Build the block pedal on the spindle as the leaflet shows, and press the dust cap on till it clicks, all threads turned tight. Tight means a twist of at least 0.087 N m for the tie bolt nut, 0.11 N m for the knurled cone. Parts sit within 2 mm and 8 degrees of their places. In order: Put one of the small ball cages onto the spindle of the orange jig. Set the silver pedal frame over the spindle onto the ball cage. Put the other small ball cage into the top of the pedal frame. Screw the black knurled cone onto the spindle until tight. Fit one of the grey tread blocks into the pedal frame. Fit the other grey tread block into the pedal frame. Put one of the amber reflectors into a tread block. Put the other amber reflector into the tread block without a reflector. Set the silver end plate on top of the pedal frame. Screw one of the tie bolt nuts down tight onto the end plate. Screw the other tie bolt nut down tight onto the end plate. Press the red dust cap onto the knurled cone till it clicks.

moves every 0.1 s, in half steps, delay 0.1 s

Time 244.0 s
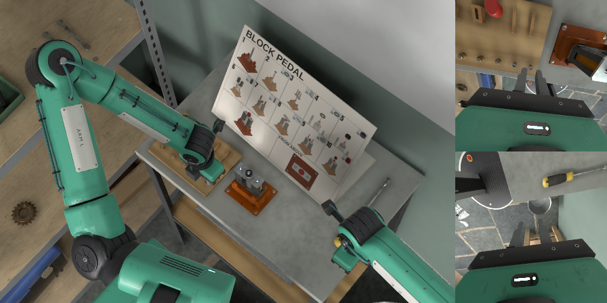C566 R534913366500600500565500576029e587841292 L448950431500600501576500435019e377837451

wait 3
L498508499
L497518498
L497524498
L498524499
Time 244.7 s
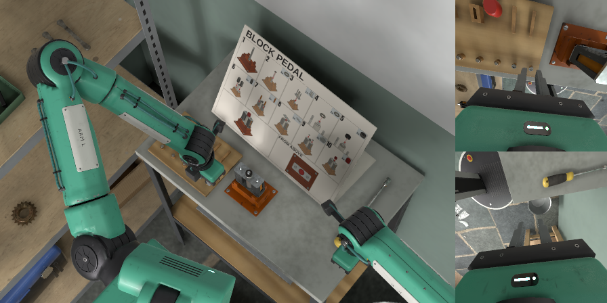C566 R534913366500600500565500576029e587841292 L447952431500600501576500435019e378838451

L499518497
L499510497
hold
hold
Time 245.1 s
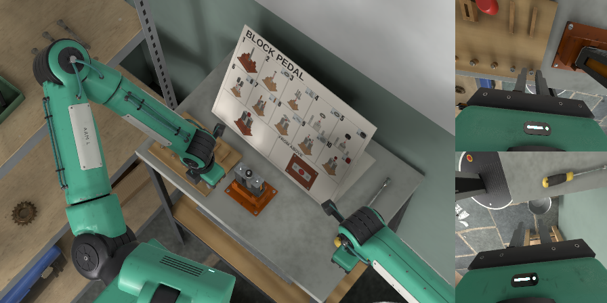C566 R534913366500600500565500576029e587841292 L447956431500600501576500435019e381840453

hold
L500498500500500500481
hold
L499498497
hold
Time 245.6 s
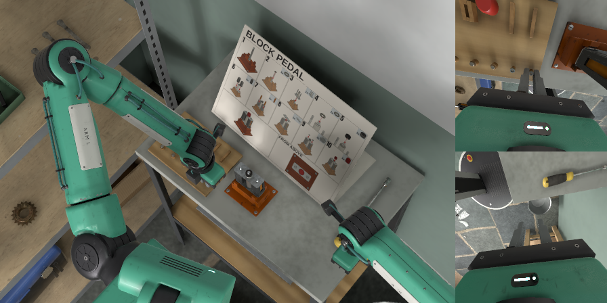C566 R534913366500600500565500576029e587841292 L447956431500600501576500435009e381840453

L499492497
L498480499
L501458498502496501500
L507434497502492501500
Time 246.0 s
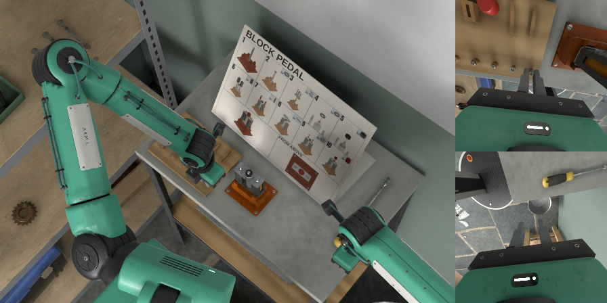C566 R534913366500600500565500576029e587841292 L447954431500600500576500435009e380840452

L519416493500478500500
L533408487500456500500
L543412484500446500500
L545424483498448499500e522464483
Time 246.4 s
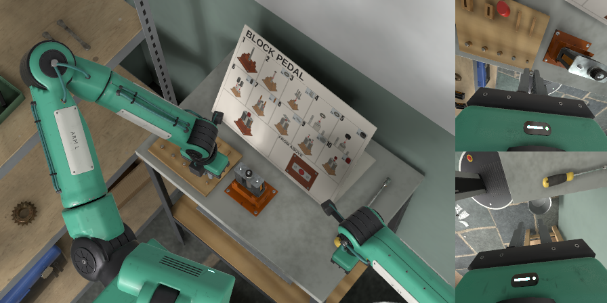C566 R534913366500600500565500576029e587841292 L451937430500600501587501451009e377830446

L544440485498454499500e521486496
L541460487499464502500e528502508
L534478490500474500500e528510512
L524486491500482500500e519510511
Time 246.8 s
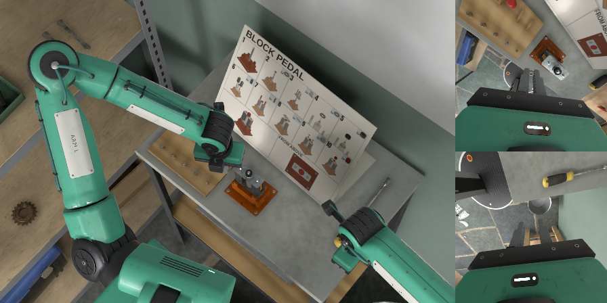C566 R534913366500600500565500576029e587841292 L461924427499600501599501483009e382825445

L519492493500488500500e517508510
L521496492500488500500e524506510
L533496487498478499500e537508513
L553496483499466497500e557506511
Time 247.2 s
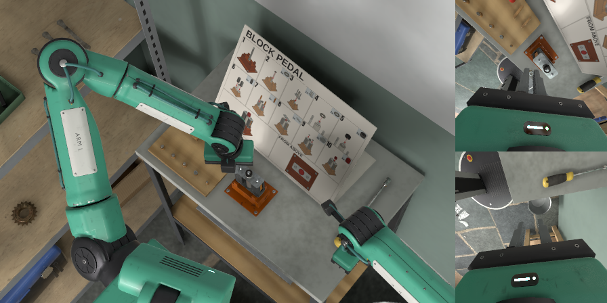C566 R534913366500600500565500576029e587841292 L466922425499600501600501495009e386827446

L561498481501464498500e567510513
L554500481500468500500e562512510
L536504487500476500500e546506505
L516510493500488500500
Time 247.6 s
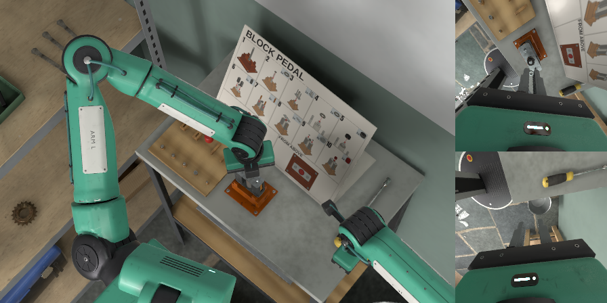C566 R535913366500600500565500576029e587841292 L478922422499600501598501521009e399828449

L505510496
hold
L498500499501500498500
hold
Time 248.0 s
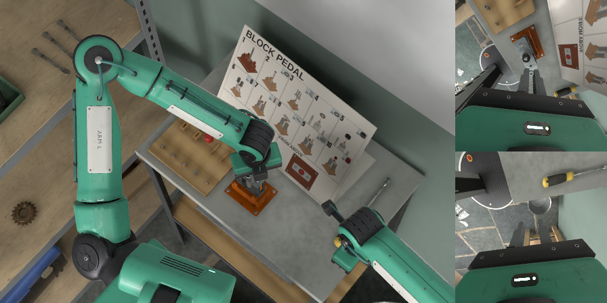C566 R534913366500600500565500576029e587841292 L481924421499600501597501526009e403828449

hold
hold
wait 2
L498510499
L498520499
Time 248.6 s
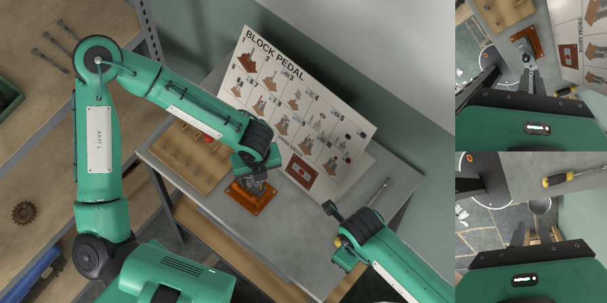C566 R534913366500600500565500576029e587841292 L481924421500600501597500526009e403828449

L498524499
L497522498
L497518498
L498512499500498500500
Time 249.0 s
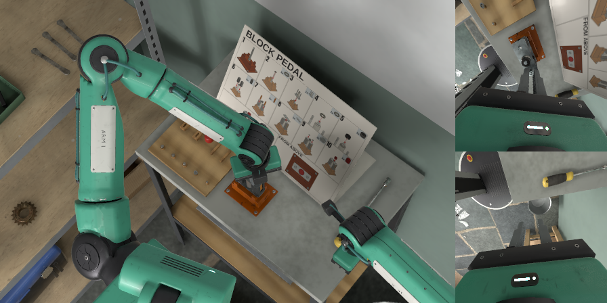C566 R534913366500600500565500576029e587841292 L481930421500600501597500526009e405830450

L498506499
hold
hold
hold
L498504499500544500500
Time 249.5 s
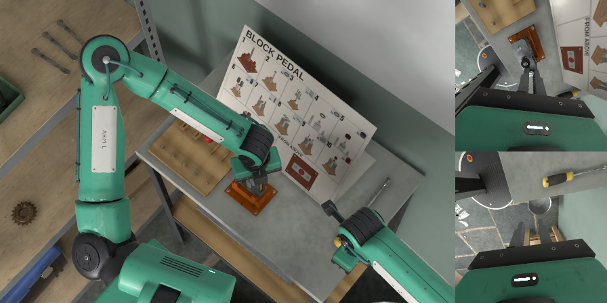C566 R534913366500600500565500576029e587841292 L481930421500600501596500527009e405830450

L497504498500588500500e494530517
L497504498500602500500
L497504498499602502500
L497504498499602502500e496528514
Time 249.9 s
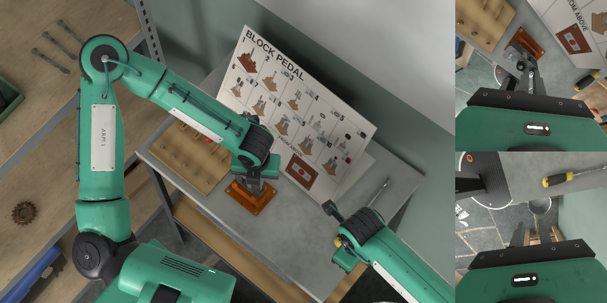C566 R534913366500600500565500576029e587841292 L481931421500600501597501475009e404834452

L497504498500602500500
L498504499500604500500
L498504499499604502500e496528514
L498504499500604500500
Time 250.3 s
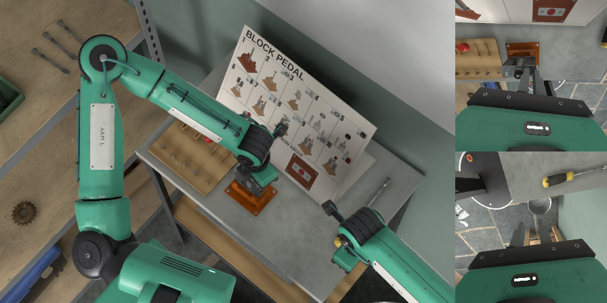C566 R534913366500600500565500576029e587841292 L481931421500600501552501415009e403838454

L498504499500604500500
L498502499500604500500e499522509
L498502499500602500500
L498502499500604500500e504494498
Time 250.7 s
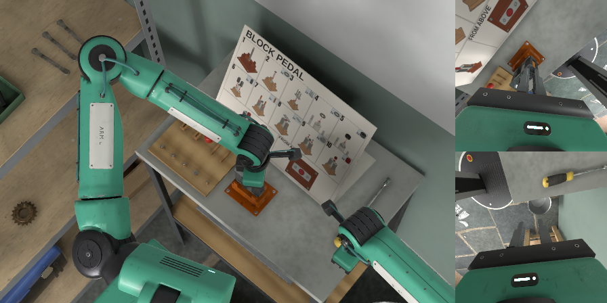C566 R534913366500600500565500576029e587841292 L481931421500600501477501403009e402843456

L498502499500604500500
L498502499502602501500
L498502499500602500500
L498502499500604500500e503498499
